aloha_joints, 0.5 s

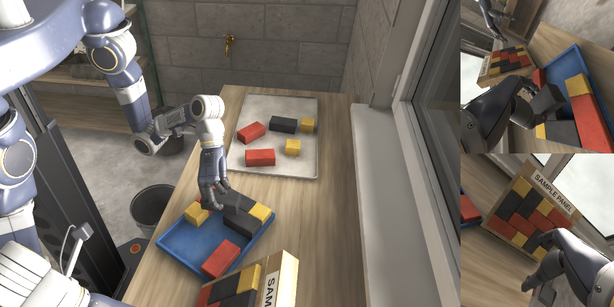R joints 91 18 -47 129 38 -105 -19, 340 -357 175, 0 0 -100, 100 0 0, 96, tips 15 -12 123, 21 106 124, 4 106 125, -13 107 122, -28 104 102. L joints 7 11 -22 114 36 -95 -72, 394 34 116, 34 -1 -94, 5 100 1, 43, tips 15 -19 124, 23 -76 125, 6 -76 125, -10 -43 56, -22 -42 51. Torso joints 562. Base. Camera 572 -522 775, -19 73 -66, 98 21 -4
[0.116, 0.185, -0.378, 1.989, 0.623, -1.651, -1.254, 0.44, 0.015, -0.019, 0.124, 0.023, -0.076, 0.125, 0.006, -0.076, 0.125, -0.010, -0.043, 0.056, -0.022, -0.042, 0.051, 1.586, 0.316, -0.826, 2.249, 0.667, -1.840, -0.332, 1.00, 0.015, -0.012, 0.123, 0.021, 0.106, 0.124, 0.004, 0.106, 0.125, -0.013, 0.107, 0.122, -0.028, 0.104, 0.102, 0.562, 0.000, 0.000, 0.000]

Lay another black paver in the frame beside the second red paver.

[-0.108, 0.303, -0.528, 1.848, 0.688, -1.570, -1.225, 0.29, 0.018, -0.061, 0.108, 0.021, -0.053, 0.119, 0.005, -0.054, 0.117, -0.010, -0.043, 0.055, -0.022, -0.042, 0.051, 1.587, 0.315, -0.826, 2.250, 0.667, -1.841, -0.333, 1.00, 0.015, -0.012, 0.123, 0.021, 0.106, 0.124, 0.004, 0.106, 0.125, -0.013, 0.107, 0.122, -0.028, 0.104, 0.102, 0.562, 0.000, 0.000, 0.000]
